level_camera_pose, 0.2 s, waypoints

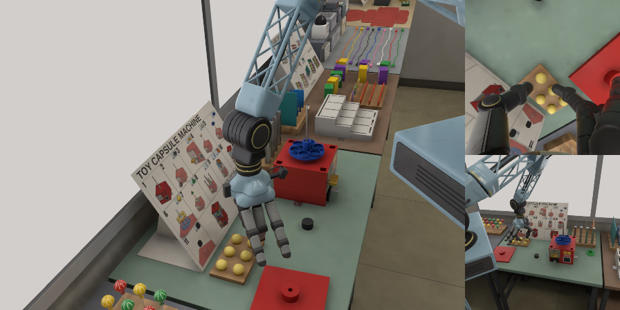R 0 711 810, -1 100 -1, 38 0 -93, 36, tips 0 -31 176, 30 125 156, 0 29 178, -30 122 159. Camera 785, -3 52 85, 100 7 0
R500678453499600499538500407036t500500500i500500500m500500500r500500500

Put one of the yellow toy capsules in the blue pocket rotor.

R500682453499600500538500407037i500500501m500501501r500503497
